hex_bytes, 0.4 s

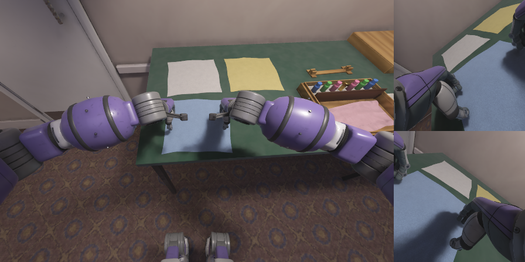R 106 481 350, 0 100 0, -2 0 100, 46, tips 15 16 124, 21 77 125, 4 77 125, -12 78 121. L -101 480 347, 0 100 1, 1 1 -100, 46, tips 15 -16 124, 21 -77 125, 4 -77 125, -12 -78 121. Base. Head 0 58. Camera 1295, 0 85 53, 100 0 0

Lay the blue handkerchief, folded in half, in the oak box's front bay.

7F87F28AB80080080086080080080080080080080080080080080080080C80F8A7800800800852800800800800800800800800800800800800800800800800800
